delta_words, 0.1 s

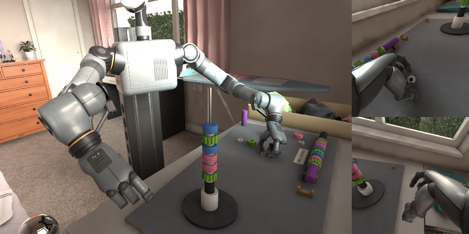R -101 318 404, 28 91 32, 60 9 -80, 30, tips 17 14 108, 27 78 109, 6 44 74, -13 40 67. L 335 469 805, -42 91 -5, -31 -9 95, 16, tips 17 -24 107, 26 -69 109, 6 -44 75, -13 -40 67. Base. Camera 489, -2 34 94, 100 5 0

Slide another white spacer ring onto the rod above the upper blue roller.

R right 0t500499500i500500500m500501500r500500500 L right 1 down 5 tipaway 0 close 7t500495500i500505499m500500500r500500500 B500500500
